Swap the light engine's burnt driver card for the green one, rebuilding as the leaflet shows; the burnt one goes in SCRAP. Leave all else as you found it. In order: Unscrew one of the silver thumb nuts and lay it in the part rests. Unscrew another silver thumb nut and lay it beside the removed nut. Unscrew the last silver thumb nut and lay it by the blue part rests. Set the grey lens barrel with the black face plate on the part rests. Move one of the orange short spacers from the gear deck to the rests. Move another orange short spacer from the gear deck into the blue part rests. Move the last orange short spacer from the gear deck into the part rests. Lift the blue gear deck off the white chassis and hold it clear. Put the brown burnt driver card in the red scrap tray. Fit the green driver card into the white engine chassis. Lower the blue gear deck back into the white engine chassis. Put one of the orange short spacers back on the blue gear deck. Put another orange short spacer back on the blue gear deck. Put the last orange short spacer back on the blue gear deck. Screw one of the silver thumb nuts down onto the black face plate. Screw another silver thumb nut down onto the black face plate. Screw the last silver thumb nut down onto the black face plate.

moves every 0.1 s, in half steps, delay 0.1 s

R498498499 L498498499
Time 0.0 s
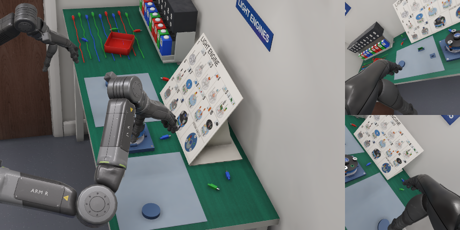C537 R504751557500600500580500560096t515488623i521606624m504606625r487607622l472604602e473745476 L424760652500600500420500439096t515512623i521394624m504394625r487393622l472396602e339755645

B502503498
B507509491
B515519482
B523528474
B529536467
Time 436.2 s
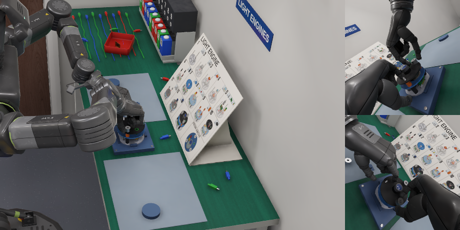C537 R485792611503600501571497571012t515528624i515566625m506543572r490540566l479539559e468719517 L480798630545584470430554546028t515483625i515423625m506456575r490460566l479461560e409752725

Rt500504500i500495500m500500502
Ri500495500
Ri500494500 Li500505500
R498500501t500498500i500494500
Rt500501500i500497499
R498500499500504500500t501506498i501494497m500500498r500500498l500501499
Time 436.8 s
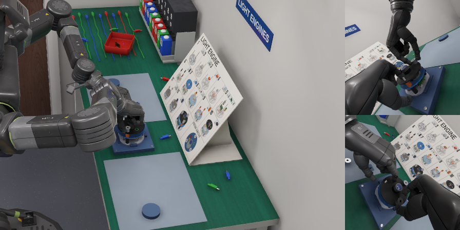C537 R485792611503600501571497570007t515531624i515561626m506543574r490540566l479539560e468720517 L480798630545584470430554546028t515483625i515423625m506456575r490460566l479461560e409752725

R498500499501538502500t501511497i502490496m500500497r500500497l501500497e514512519
R498500499503580503500i502489496l501501497
R498498501502608501500m500500497r500500497
R498498501502618499500m500500497r500500497l501500498e517476614
R498498501502620499500t503509498m500500497l500500498
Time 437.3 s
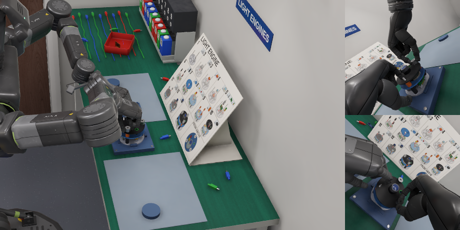C537 R485792611501600502594498533005t514532624i516560625m506544571r490540563l479540557e471720526 L480798630545584470430554546028t515483625i515424625m506456575r490460566l479461560e409752726

R498498501502620501500i501490497m500500497r500500497l500500498e499476616
R498498501502620501500 Li501505499
R498498501502620501500m500500497r500501497l500501498e495500595
R498498499502620501500
R498498499501616502500t504510497m500500497r500501498l500501498e492506569
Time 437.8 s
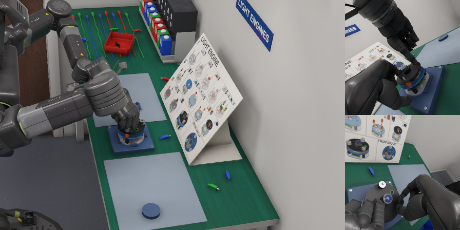C537 R485792611502600502578500437005t513532624i516559625m506544567r490540559l479540554e472717553 L480798630545584470430554546028t515483625i515423625m506456575r490460566l479461560e409752725

R498498499501584502500e488494547 Li501505500
hold
R500498500i502491497m500501498r500501499l500501499
hold
R500498500500502500500
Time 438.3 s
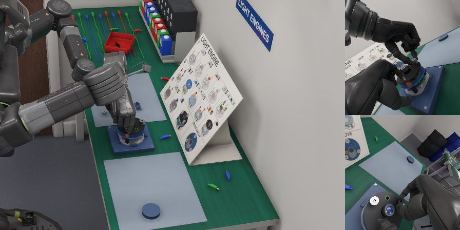C537 R485792611502600501532500405005t514532624i516560625m506544564r490541557l478541552e470717562 L480798631545584470430554546029t515483625i515423625m506456575r490460566l479461560e409752725

Rt504509498i501489497r499501499
hold
Rt502505499i500493498r500501500
Rt500501500i501499500r501500500
R499498498502482499500t499499500i501501500
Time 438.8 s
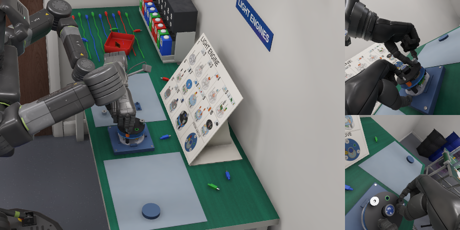C537 R485792611502600501531500405005t515532624i515560626m506545562r490542556l478542551e470717563 L480798631545584471430554546029t515483625i515423625m506456575r490460566l479461560e409752725

R499498498500440500500t500498500i501501500r500499500
R499498498498402499500t500498499i500501499 Li500506500
R497498497498386499500t500498500i500502500e497476438
R499498496498384499500i500502500
R499498496498384499500i500502500m500500501r500500501l500499501e498490411
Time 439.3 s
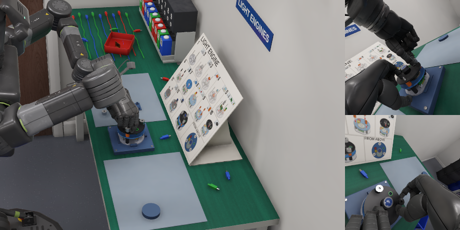C537 R485792611502600501577499436009t514530623i516563625m506545562r490542556l478542551e470714555 L480798631545584470430554546029t515483625i515423626m506456575r490460566l479461560e409752725

R499498498498382499500i499502500m500499506r500498503l501498503
R498498499499384498500t501499500r500499506l501497504e495510385
R499498498499382498500m500499505r500499504l501499505 Li501506499
R499498496499384498500r500500503e486526388
R501498496499400498500m500500502r500500502l500500502
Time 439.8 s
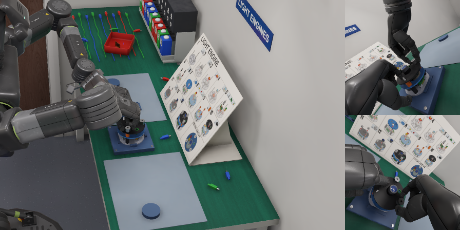C537 R485792611502600501595498531011t515529624i516566626m506544568r490540561l479539555e469715529 L480798630545584470430554546028t515483625i515423626m506456575r490460566l479461560e409752726

R501496498499440498500m500500502r500500502l500500502
R500496500501478498500m500500502r500500502
Rm500500502r500500502l500500502
Rm500500502r500500502 Li501505500
Ri500498500m500500503
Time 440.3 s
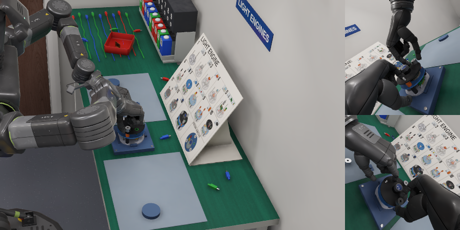C537 R485792611503600502571496571011t515528624i515566626m507543571r490540564l478539559e467718517 L480798630545584470430554546028t515483625i515424625m506456575r490460566l479461560e409752725

R499500498t500503501i500494500
R499500498499500502500
Rt500504500i500494500
R500498500500500500500t500505500i500498500
Rt500502499i500497499
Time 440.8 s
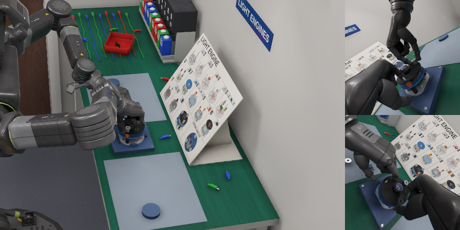C537 R485792611502600501571498571006t515531625i515561626m507543574r490540566l478539559e467718518 L480798630545584470430554546028t515483625i515423625m506456575r490460566l479461560e409752725

R498500499500502500500t500505499i501493498 Li501505499
R498500499500534500500t501510497i502489497m500500497r500500498l501500498e513512517
R498500499501576502500t501513496i502487496r500500497
R498500499502606501500m500500497l501500497
R498498501502618501500m500500497r500500497e517480614
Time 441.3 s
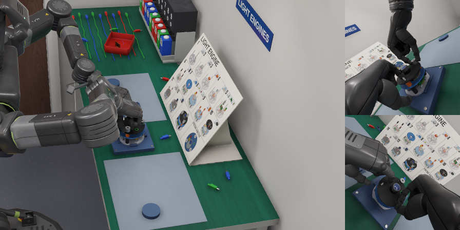C537 R485792611502600501590498544004t515532624i516560626m507543571r491540563l479539558e469720522 L480798630545584471430554546028t515483625i515423625m506456575r490460566l479461560e409752725

R500498500502618501500t502511497m500500497r500500497l500500498
R500498500502618501500m500500497l500500498e500482620 Li501505500
R499500498502618501500m500500497r500500497l500500498e494484607
R498498501501620502500
R498498501501618502500m500500497r499501497l500501498
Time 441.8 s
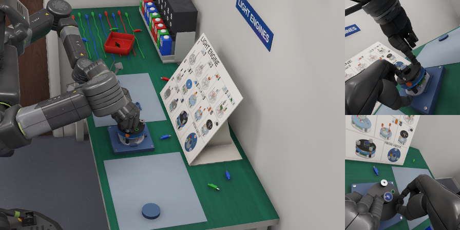C537 R485792611502600502585499447005t514532624i516559626m507544567r491540559l479540554e471715548 L480798631545584471430554546029t515483625i515423625m506456575r490460566l479461560e409752725

R500500500502616501500e499520565 Li500505500
R500498500502586501500e494506545
R500498500501542502500t504512496m500501498r500501499l500501498
hold
hold
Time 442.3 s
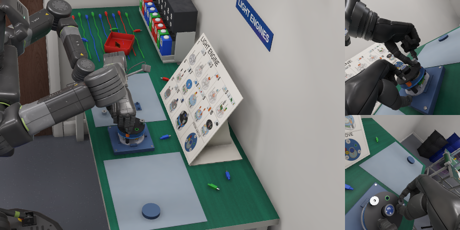C537 R485792611503600501532500405005t514532624i516560626m507544564r490541557l478541552e471718562 L480798630545584470430554546029t515483625i515423625m506456575r490460566l479461560e409752725

Rr500502499
R500498500502500499500t502508498i501492497r500501499
Rt500502500i500498500r500499500
R500498500502486499500t500499500i500501500r500499501 Li501506500
R499498498500446500500t500498500i500501500
R499498498498408499500t500498500i500501500e497478459
R499498498498388499500t500497500i500501500
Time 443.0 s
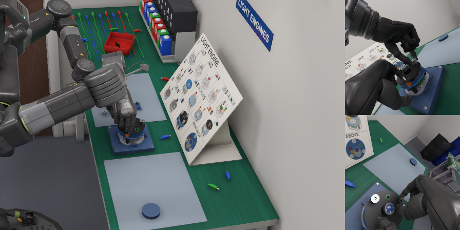C537 R485792611502600501545500411007t514531624i515562626m507545563r490541557l478541551e471717560 L480798631545584470430554546029t515483625i515423626m506456575r490460566l479461560e409752725

R499498496498384499500t500496500i499503499e499480421
R499498496498384499500t501498500i500504499m500500502r500499502l500499501
R497498497498382499500m500499505r500500504l501497503e497498399 Li501506499
R498498499498382499500i500501500m500499504r500499503l501498505 Li501505499
R499498498499384498500m499499507r500501504e491520384
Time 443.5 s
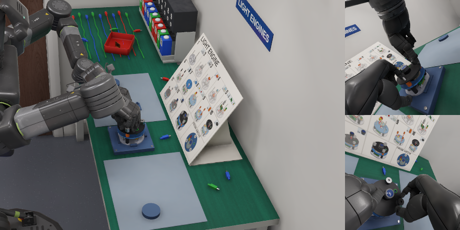C537 R485792611502600501599498489013t515528624i515566625m507544565r490541559l478540552e470714541 L480798631545584470430554546028t515483625i515423626m506456575r490460566l479461560e409752725

R501498496499386498500r500500504
R499498496499396498500m500500505l500500502
R499496498499436498500
R502498499500474500500m500500502r500500502l500500502
hold
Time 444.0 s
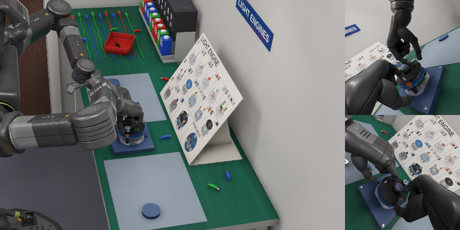C537 R485792611503600501572497569012t515528624i515566625m507543573r490541564l479539557e468719518 L480798630545584471430554546028t515483625i515424625m506456575r490460566l479461560e409752725

Rl500500502
Rm500501501r500499501
Rt500504500i500495500
Li500505500
Rt500504500i500495500
Rt500504500i501494500
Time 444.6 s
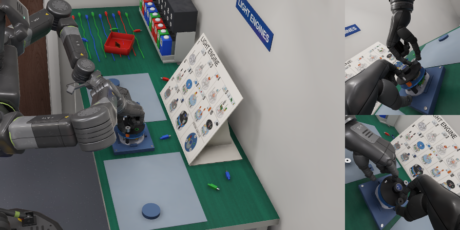C537 R485792611502600501571498570008t515530624i515563626m506544574r490540566l478539559e468719517 L480798630545584471430554546028t515483625i515423625m506456575r490460566l479461560e409752725

Rt500499500i500498500
R498500499500502500500t501504499i501495498m500500499r500500499
R498500499500530500500t501509497i502491496m500500497r500500497l501501498e511508516 Li501505499
R498500499502572501500t501512496i502489496
R498498501502602501500t501511497m500500497r500500497l501501497
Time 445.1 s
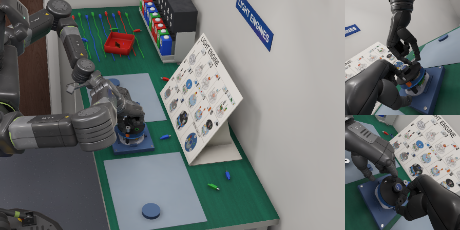C537 R485792611502600501576498565006t515532624i516560625m506544573r490540565l479539559e468720518 L480798630545584470430554546028t515483625i515423625m506456575r490460566l479461560e409752725

R498498501502614501500m500500497r500500497e518482609
R499498502502618499500t503510497m500500497l500500498
R498498501502620499500m500500497r500500497l500500498e503480617
R498498501502618501500e494484614 Li501505500
R498496501502618501500t504511497m500500497r500500497l500501498
